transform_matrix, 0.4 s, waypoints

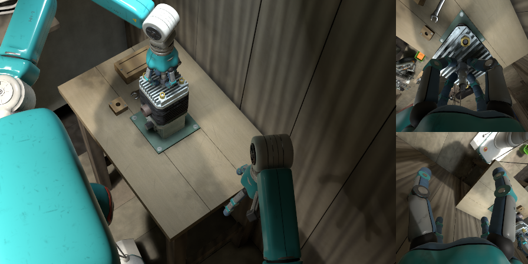R 454 -160 318, 0 0 -100, -1 100 0, 126, tips 0 -73 123, 72 0 123, 0 72 123, -72 0 123. L 427 276 239, 0 -1 -100, 99 16 0, 30, tips 0 22 123, 21 0 123, 0 -21 123, -21 0 123. Base. Camera 94 -497 1399, 26 43 -86, 89 -45 4
right matrix: -1.000 -0.005 -0.003 0.454 -0.005 1.000 0.000 -0.160 0.003 0.000 -1.000 0.318; gripper: 0.126; thumb: 0.000 -0.073 0.123; index: 0.072 0.000 0.123; middle: 0.000 0.072 0.123; ring: -0.072 0.000 0.123
left matrix: -0.156 0.988 -0.002 0.427 0.988 0.156 -0.009 0.276 -0.009 -0.003 -1.000 0.239; gripper: 0.030; thumb: 0.000 0.022 0.123; index: 0.021 0.000 0.123; middle: 0.000 -0.021 0.123; ring: -0.021 0.000 0.123
base: 0.000 0.000 0.000

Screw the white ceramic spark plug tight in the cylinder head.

right matrix: -1.000 0.000 -0.001 0.454 0.000 1.000 0.000 -0.159 0.001 0.000 -1.000 0.318
left matrix: -0.905 0.424 0.005 0.428 0.424 0.905 -0.005 0.276 -0.007 -0.003 -1.000 0.239
